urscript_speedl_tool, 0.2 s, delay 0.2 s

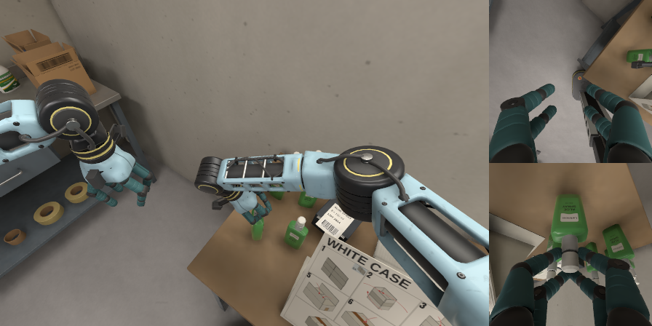R 53 573 323, 57 82 8, -14 0 99, 18, tips 19 -18 130, 19 16 131, -19 4 131, -19 -6 131. L -252 408 265, 0 100 0, 100 0 1, 44, tips 19 30 131, 19 -30 131, -19 -30 131, -19 29 131. Base. Head 0 49. Camera 741, 0 75 66, 100 0 0

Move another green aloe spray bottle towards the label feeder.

speedl(in_tool([-0.220, 0.021, -0.139, 0.00, 0.00, 0.00]), a=5) # right
rq_move(248) # right
set_thumb([0.000, 0.000, 0.000]) # right
set_index([0.000, 0.000, 0.000]) # right
set_middle([0.000, 0.000, 0.000]) # right
set_ring([0.000, 0.000, 0.000]) # right
speedl(in_tool([0.000, 0.000, 0.000, 0.00, 0.00, 0.00]), a=5) # left
rq_move(155) # left
set_thumb([0.000, 0.000, 0.000]) # left
set_index([0.000, 0.000, 0.000]) # left
set_middle([0.000, 0.000, 0.000]) # left
set_ring([0.000, 0.000, 0.000]) # left
set_base([0.000, 0.000, 0.00])
set_head([0.00, 0.00])
